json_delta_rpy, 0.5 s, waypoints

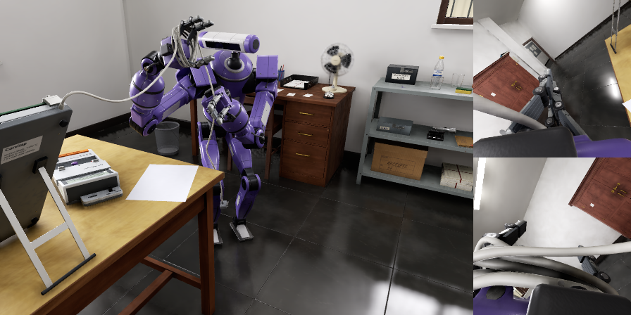R 700 -246 1285, 66 66 36, 45 5 -89, 107. L 723 -231 1046, 96 -28 -2, -25 -81 -53, 0. Camera 1815 -474 1376, -88 26 -40, 28 96 1

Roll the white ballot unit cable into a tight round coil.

{"right": {"position": {"x": -12.5, "y": 17.9, "z": 0.1}, "rotation": {"roll": 1.0, "pitch": -0.9, "yaw": 8.0}, "grip": 0.85}, "left": {"position": {"x": 11.3, "y": -16.2, "z": -18.0}, "rotation": {"roll": 5.3, "pitch": 6.9, "yaw": -10.9}}}
